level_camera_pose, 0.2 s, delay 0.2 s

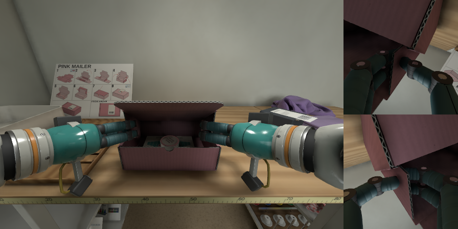R 93 148 263, -47 30 83, -88 -29 -39, 1, tips 0 -11 128, 12 7 132, -12 8 131. L -108 143 254, 46 28 84, -87 34 36, 0, tips 0 6 143, 12 -8 147, -12 -8 147. Base. Head 0 22. Camera 242, 0 37 93, 100 0 0
R523537316453530583412471461001t500500500i500500500m500500500 L473536313546528584413534536000t500500500i500500500m500500500 B500500500 E500500

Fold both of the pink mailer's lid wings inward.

R523539315450526582414472457000t500510495i500488491m500488492 L473538313549524584415533540000t500484491i500518490m500518491
